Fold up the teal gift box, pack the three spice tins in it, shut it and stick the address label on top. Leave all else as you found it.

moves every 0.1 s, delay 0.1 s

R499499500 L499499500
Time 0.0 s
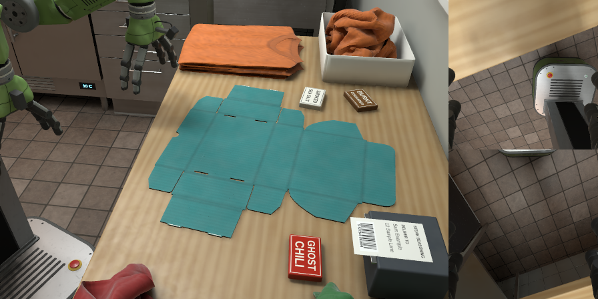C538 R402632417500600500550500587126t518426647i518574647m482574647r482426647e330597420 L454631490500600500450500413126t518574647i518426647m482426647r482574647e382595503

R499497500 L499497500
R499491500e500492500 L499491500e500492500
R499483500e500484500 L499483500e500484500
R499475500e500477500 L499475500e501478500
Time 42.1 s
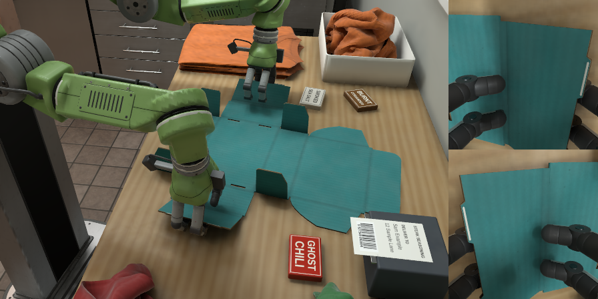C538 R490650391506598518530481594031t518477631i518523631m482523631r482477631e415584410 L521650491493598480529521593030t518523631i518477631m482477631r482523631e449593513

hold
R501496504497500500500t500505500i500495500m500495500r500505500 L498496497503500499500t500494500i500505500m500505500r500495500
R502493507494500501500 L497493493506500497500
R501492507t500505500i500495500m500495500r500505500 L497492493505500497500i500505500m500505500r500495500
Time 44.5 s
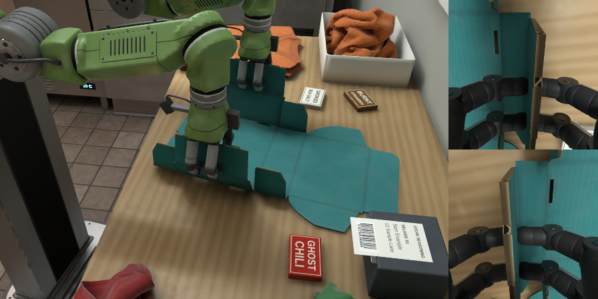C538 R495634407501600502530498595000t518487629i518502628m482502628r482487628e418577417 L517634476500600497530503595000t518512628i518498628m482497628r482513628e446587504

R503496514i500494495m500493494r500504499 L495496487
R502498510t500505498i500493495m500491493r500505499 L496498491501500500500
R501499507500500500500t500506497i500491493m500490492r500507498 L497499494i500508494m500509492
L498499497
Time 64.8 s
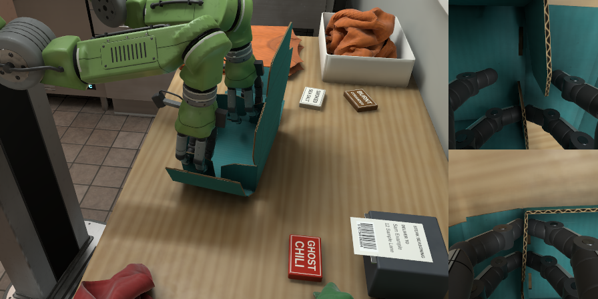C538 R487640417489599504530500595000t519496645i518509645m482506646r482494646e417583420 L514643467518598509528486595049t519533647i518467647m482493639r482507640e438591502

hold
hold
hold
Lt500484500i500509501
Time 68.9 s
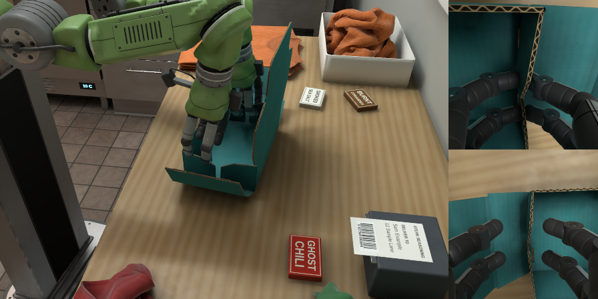C538 R492625411490599506530497595038t519473646i518527646m482527647r482473647e423573417 L514643467518598509528486595000t518504646i518491641m482493639r482507640e438591502

R505488448516500489500
R496498445521500492500
R491507449524499494500e505498460
R490515459525499494500e506502461 Le501501499
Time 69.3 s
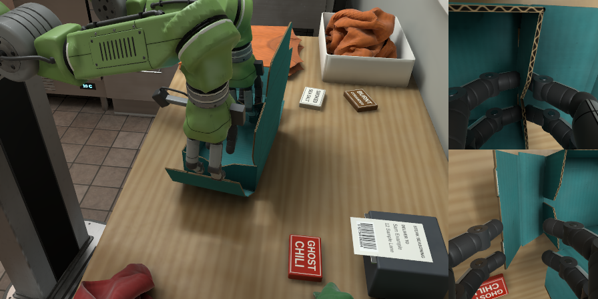C538 R497619392505596527528473592038t519473646i518527646m482527647r482473647e424572406 L514643467518598509528486595000t518504646i518491641m482493639r482507640e438591502

R493523473524500493500
R496532487523500493500
R500532503519500494500
R504522518514500495500
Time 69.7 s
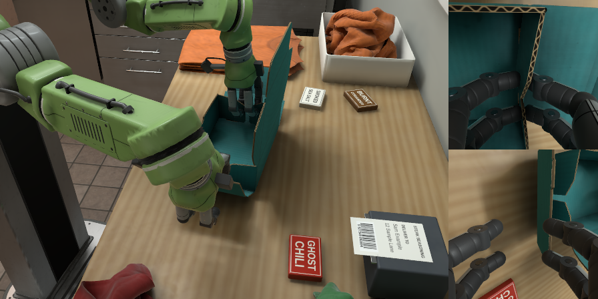C538 R494628380512580559523440577038t519473646i518527646m482527647r482473647e426574391 L514643467518598509528486595000t518504646i518491641m482493639r482507640e438592502

R508507529507501497500
R509494535
R510486537499500500500
R511487538497500500500
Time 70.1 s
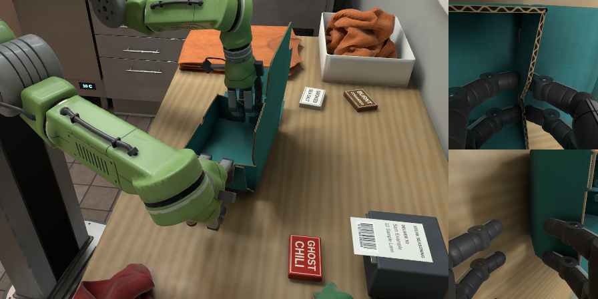C538 R497632389516571569521430568038t519473646i518527646m482527647r482473647e426578393 L514643467518598509528486595000t518504646i518491641m482493639r482507640e438592502

R511491539493501501500
R511494539487502501500
R509497536482504500500
R506502531478506497500
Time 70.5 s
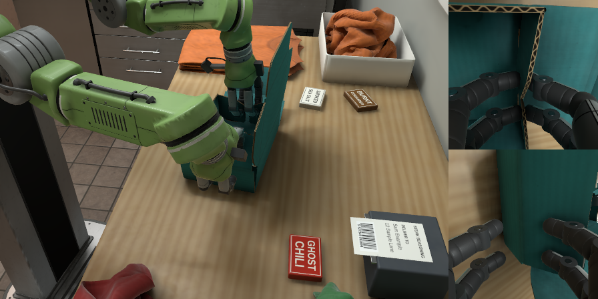C538 R502628404516578561522437575038t519473646i518527646m482527647r482473647e423579403 L514643467518598509528486595000t518504646i518491641m482493639r482507640e438592502

R502508524477507494500m500501500
R499513518477507491500i500502501
R497518513479507490500i500504502
R495523509482506491500i500505502
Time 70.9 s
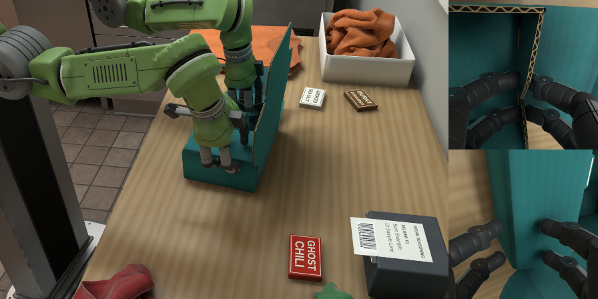C538 R504631414527591532526461588034t519473646i518523645m482527647r482473647e413585414 L514643467518598509528486595000t518504646i518491641m482493639r482507640e438592502

R495524504486504493500i500504501
R494524499489502495500i500502501
R495519497493501497500
Ri500499500
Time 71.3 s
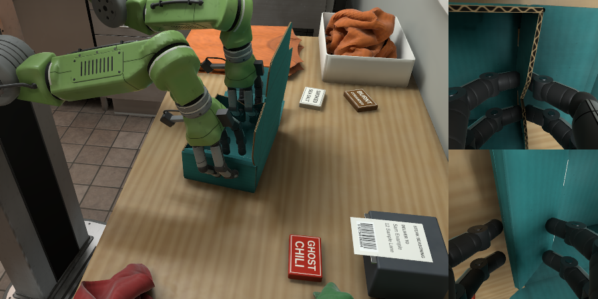C538 R502640415538592511528477593041t519473646i518530647m482527647r482473647e403592419 L514643467518598509528486595000t518503646i518491641m482493639r482507640e438592502

Ri500498500
Ri500497499
Ri500496499
R498501499t500504500i500498499m500495500r500505500
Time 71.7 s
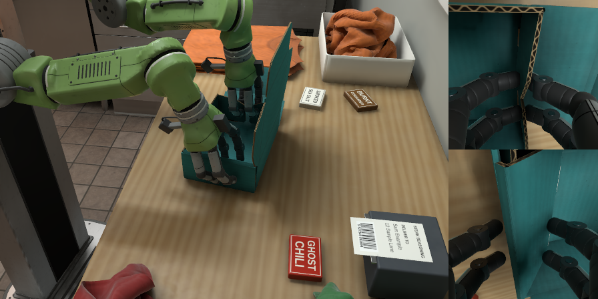C538 R502642415539592509528479594041t519473646i518531647m482527647r482473647e401593420 L514643467518598509528486595000t518503646i518491641m482493639r482507640e438592502

R498502498
R497503498t500504500i500499500m500495500r500506500
R497502497t500504500i500499500m500500499r500506500
R497502497t500504501m500500499r500506500
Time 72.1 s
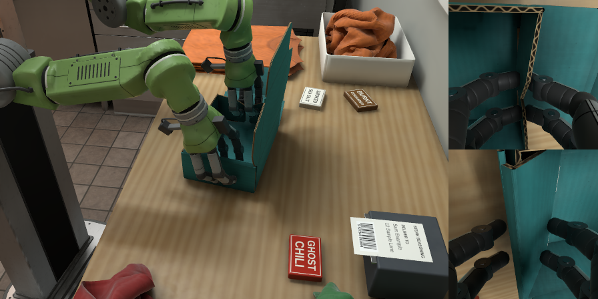C538 R502643414539592509529479594038t519477646i518531647m482525647r482478647e401593420 L514643467518598509528486595000t518503646i518491641m482493639r482507640e438592502

R498502497t500504501r500506500
R499502498t500505500m500500501r500506500
R499501498t500506500m500500501r500506500
R498501498t500506500r500506500
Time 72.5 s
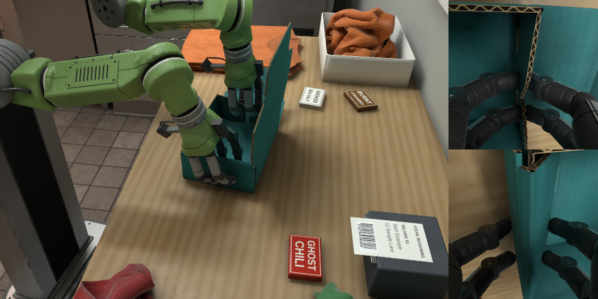C538 R501643413539592509529479594033t519483647i518531647m482527647r482485647e401593420 L514643467518598509528486595000t518503646i518491641m482493639r482507640e438592502

R498501498t500506500r500506500
R499501498t500500499m500499499r500506499
R499501498t500502499i500497499m500496499r500502499
R499501499t500512495i500482495m500481494r500515492
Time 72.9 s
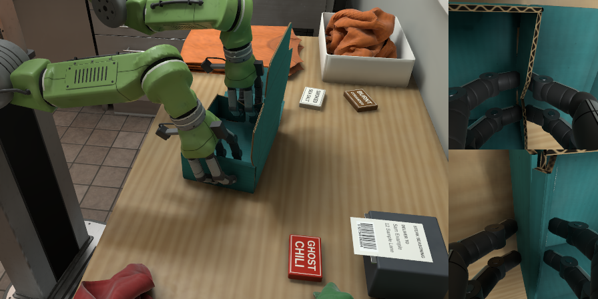C538 R501644412539592508528479594028t519488647i518532647m482528647r482491647e400593420 L514643467518598509528486595000t518503646i518491641m482493639r482507640e438592502

Rt500521490i500468489m500467487r500527484
Rt500525486i500463484m500461481r500534477
R500500501499500500500t500522487i500470486r500530479
R501501502497500501500t500518489i500474488r500526482
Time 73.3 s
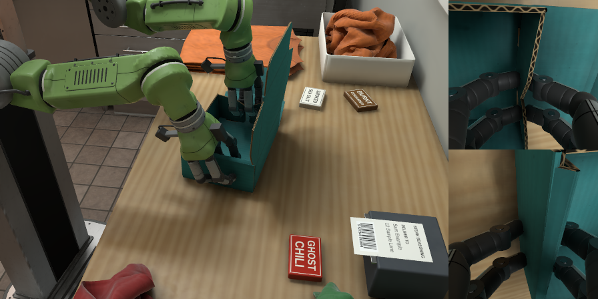C538 R500645412538592508529480594007t519496643i518519644m482520645r482499643e400593419 L514643467518598509528486595000t518503646i518491641m482493639r482507640e438592502

R501502503495500501500t500515491r500524484
R501503504494500502500
R500504503493501502500
R500505503492501502500
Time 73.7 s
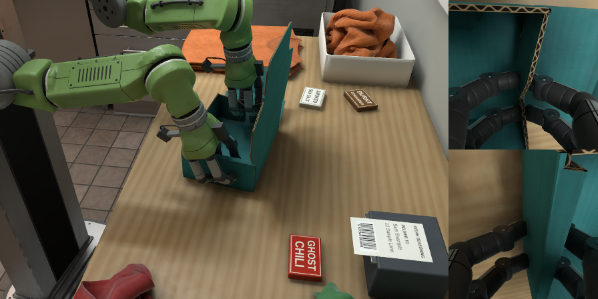C538 R501646412537593502529486595003t518498643i518517644m482518645r482500642e401593420 L514643467518598509528486595000t518504646i518491641m482493639r482507640e438592502

R500507503492500503500
R500509504491500504500
R500510504490500504500i500477490m500470485r500526483
R500511503492500503500t500516490i500475488r500527482
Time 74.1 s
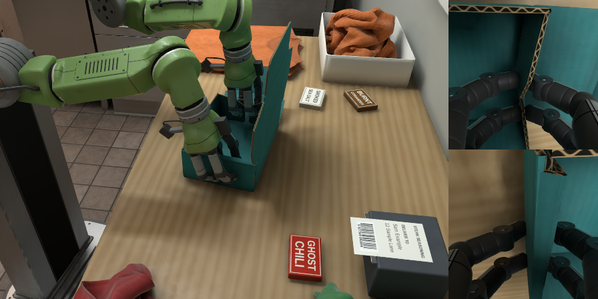C538 R501646412534594492530498596003t518498643i518517643m482517644r482499643e403593421 L514643467518598509528486595000t518504646i518491641m482493639r482507640e438591502

hold
R499511502
hold
hold
R499507502500499502500t500509495i500487495m500485494r500515492
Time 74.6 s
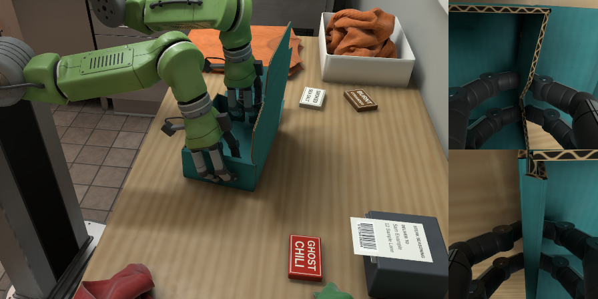C538 R501646412533593485530504595003t519498643i518517643m482516644r482498643e404593422 L514643467518598509528486595000t518504646i518491641m482493639r482507641e438592502

R499503502502499501500t500501500i500499500m500499500r500501500
R499500502t500499500i500501500m500501500r500499500
R499496502502500500500t500499500i500501500m500502500
R500495502502500500500t500499499i500501500r500500499
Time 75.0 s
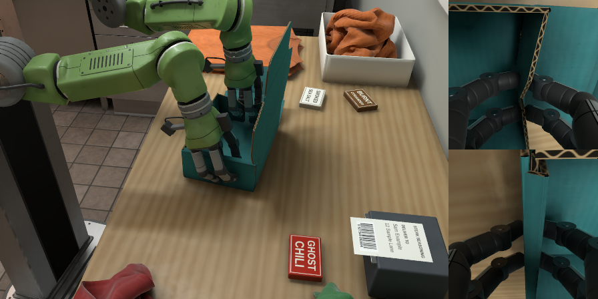C538 R501645413533594488529503596008t519495644i518519643m482518644r482495644e404593421 L514643467518598509528486595000t518504646i518491641m482493639r482507640e438592502

R500494501t500499499i500501500m500502500r500500499
Rt500486501i500510501m500510501r500486501
R499497501500500499500t500481502i500514503m500514502r500480502
R498496501499500495500t500483502i500515502r500479502
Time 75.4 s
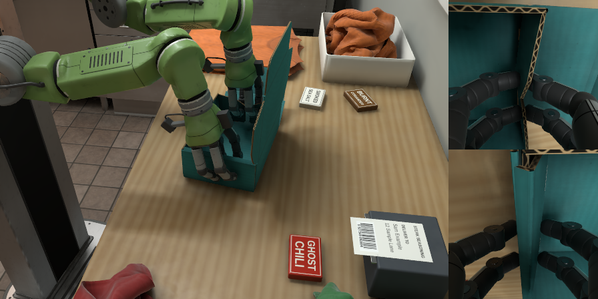C538 R501644413533594489529501596025t519486645i518526645m482525645r482487645e404592421 L514643467518598509528486595000t518503646i518491641m482493639r482507640e438592502

R497495501497500490500t500493501i500511501m500504501r500491501
R497494500495500485500t500499501i500507501m500498501r500499501
R497493500494500481500m500496501
R497491501493500479500i500500501m500495500
